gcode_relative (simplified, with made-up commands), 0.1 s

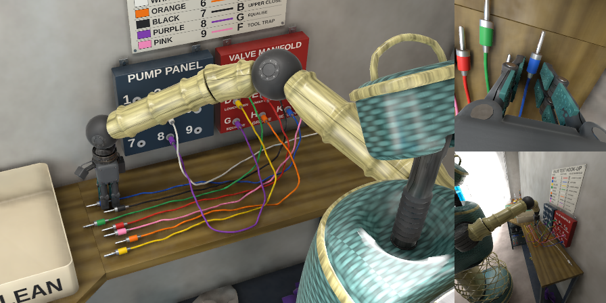R 832 247 823, 1 5 -100, 98 -21 0, 28. Base. Camera -369 601 2007, 65 -40 -64, -52 -86 1

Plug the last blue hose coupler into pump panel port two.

G91 G1 X-0.2 Y0.2 Z-1.4
